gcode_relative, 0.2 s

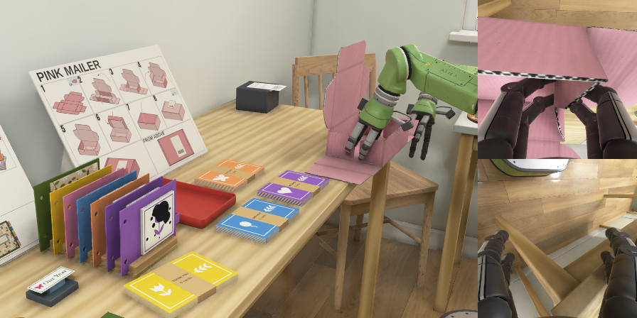R 386 -287 720, 5 61 -79, 6 79 61, 126, tips 18 -73 147, 18 73 147, -18 73 147, -18 -73 147. L 468 90 802, 36 -1 -93, 1 100 -1, 0, tips 17 8 144, 18 -6 144, -18 -6 144, -18 8 144. Base. Camera 124 1471 1278, 41 -84 -34, -89 -45 2

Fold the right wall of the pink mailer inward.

T1 G91 G1 X1.4 Y17.8 Z13.2 A0.0 B0.0 C0.0 S122.2
T1 M100 (thumb) 0.0 5.0 1.0
T1 M100 (index) 0.0 -7.1 2.1
T1 M100 (middle) 0.0 -8.8 2.4
T1 M100 (ring) 0.0 7.1 2.1
